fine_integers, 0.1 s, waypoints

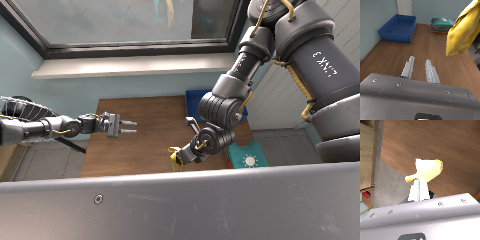R 260 -16 309, 4 44 -90, 58 -74 -34, 3. L 451 215 180, 6 -91 -41, -99 0 -14, 29. Base. Camera 115 -3 855, 48 -3 -88, -6 -100 0
26046,-1600,30895,-25833,-8142,-2396,251,45072,21497,18020,14788,-16151,11055,2939,0,0,0

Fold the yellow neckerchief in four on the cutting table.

26041,-1583,30902,-25829,-8338,-2441,0,45050,21496,18035,14885,-16173,10999,2939,-1,0,13
